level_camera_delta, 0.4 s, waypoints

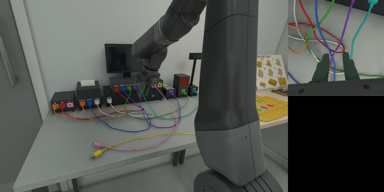R 3 273 681, -22 94 26, 76 0 65, 24. Base. Camera 1195, 1 39 92, 100 -3 0

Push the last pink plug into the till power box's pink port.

R420530370500468500500 B500500500
